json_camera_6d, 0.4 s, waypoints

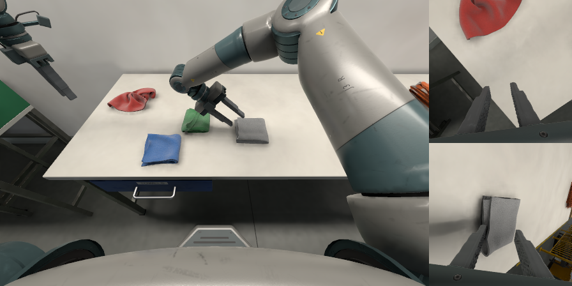R 89 -102 603, 76 42 50, 65 -43 -62, 55. L -542 -181 526, 0 61 79, 87 39 -30, 39. Base. Head 0 52. Camera 1288, 0 -61 -79
{"right": {"position": [0.089, -0.102, 0.603], "rotation": [0.045, -0.799, 0.600, 0.654, -0.430, -0.622], "gripper": 0.055}, "left": {"position": [-0.542, -0.181, 0.526], "rotation": [0.495, -0.692, 0.526, 0.869, 0.392, -0.303], "gripper": 0.039}, "base": [0.000, 0.000, 0.000], "head": [0.000, 0.907]}

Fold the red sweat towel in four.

{"right": {"position": [0.076, -0.114, 0.586], "rotation": [0.061, -0.808, 0.585, 0.706, -0.380, -0.597], "gripper": 0.055}, "left": {"position": [-0.541, -0.181, 0.526], "rotation": [0.495, -0.692, 0.526, 0.869, 0.392, -0.302], "gripper": 0.039}, "base": [0.000, 0.000, 0.000], "head": [-0.001, 0.907]}
